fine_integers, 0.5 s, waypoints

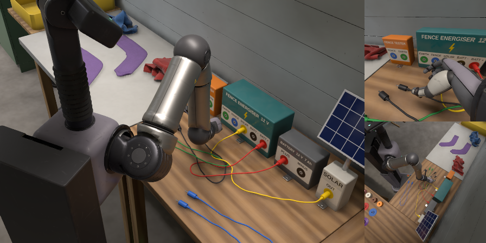R 508 -135 75, 47 57 -67, 78 -63 1, 30, tips 13 10 105, 13 69 105, 6 36 62, -8 34 56. Base. Camera -512 -517 974, 71 32 -63, 42 -91 0
50796,-13476,7541,-23395,-11172,-10444,3002,1269,991,10484,1281,6876,10534,550,3630,6227,-831,3375,5589,0,0,0

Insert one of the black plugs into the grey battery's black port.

51250,-11696,5351,-23102,-11575,-10226,3062,1236,954,10509,1270,6910,10550,473,3630,6180,-829,3375,5579,0,1,-1
